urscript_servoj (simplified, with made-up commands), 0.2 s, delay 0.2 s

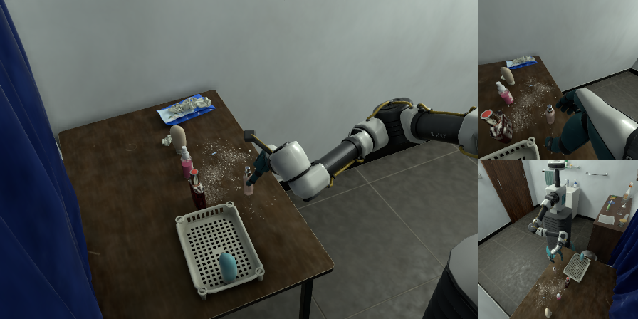R joints -8 62 111 18 -105 157, 359 -599 144, 43 -32 -84, -67 -74 -6, 60, tips 15 9 124, 21 85 126, 4 84 125, -12 85 122, -28 87 109. Torso joints 309. Camera 685 189 989, -25 -69 -68, -92 38 -5
servoj([-0.1408, 1.0842, 1.9355, 0.3066, -1.8334, 2.7473])
rq_move(95)
set_thumb([0.015, 0.009, 0.124])
set_index([0.021, 0.085, 0.126])
set_middle([0.004, 0.084, 0.125])
set_ring([-0.012, 0.085, 0.122])
set_little([-0.028, 0.087, 0.109])
set_torso([0.309])

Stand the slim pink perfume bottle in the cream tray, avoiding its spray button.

servoj([-0.2207, 1.0224, 1.9025, 0.1551, -1.8606, 2.8729])
set_little([-0.028, 0.088, 0.110])
